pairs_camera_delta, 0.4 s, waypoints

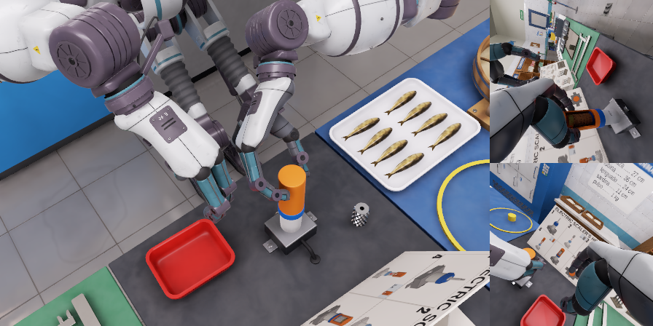R -69 35 733, 7 58 81, 71 54 -45, 60, tips 22 18 153, 30 98 155, 6 98 155. L 77 27 847, 53 81 26, 71 -59 37, 39, tips 22 -31 153, 30 -90 154, 6 -91 154. Camera 890, -6 -58 -81

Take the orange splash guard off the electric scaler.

R: position x=+0 y=+0 z=+0 grip=+1 thumb thumb_x=+0 thumb_y=+0 thumb_z=+0 index index_x=+0 index_y=+0 index_z=+0 middle middle_x=+0 middle_y=+0 middle_z=+0 | L: position x=-2 y=-10 z=-15 grip=-16 thumb thumb_x=+3 thumb_y=-33 thumb_z=-11 index index_x=+0 index_y=+21 index_z=-5 middle middle_x=+0 middle_y=+13 middle_z=-4
